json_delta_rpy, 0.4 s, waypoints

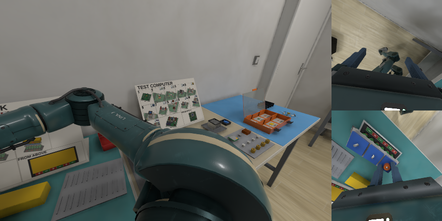R 426 -43 101, 0 0 -100, -12 99 0, 23. L 141 469 140, 0 0 -100, 87 -50 0, 110. Base. Head -74 26. Camera 54 -89 442, 24 -87 -44, -96 -27 0

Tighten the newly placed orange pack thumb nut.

{"right": {"position": {"x": 0.0, "y": -0.3, "z": 0.1}, "rotation": {"roll": 0.1, "pitch": 0.0, "yaw": -14.5}, "grip": 0.07}, "left": {"position": {"x": -0.1, "y": 0.0, "z": 0.0}}, "base": {"forward": -0.1, "left": -0.1, "turn_left": 0.0}, "head": {"pan": 0.1, "tilt": 0.0}}
